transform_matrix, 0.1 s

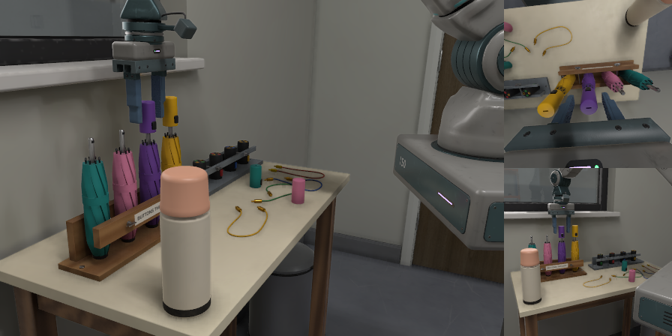R 650 -9 924, 1 -1 -100, 42 91 0, 52. Base. Camera 472 771 1062, -1 -96 -29, -100 0 2
matrix: -0.907 0.421 0.010 0.650 0.420 0.907 -0.008 -0.009 -0.013 -0.003 -1.000 0.924; gripper: 0.052
base: 0.000 0.000 0.000

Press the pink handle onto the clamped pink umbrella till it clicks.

matrix: -0.944 0.328 0.010 0.633 0.328 0.945 -0.007 -0.006 -0.012 -0.004 -1.000 0.929
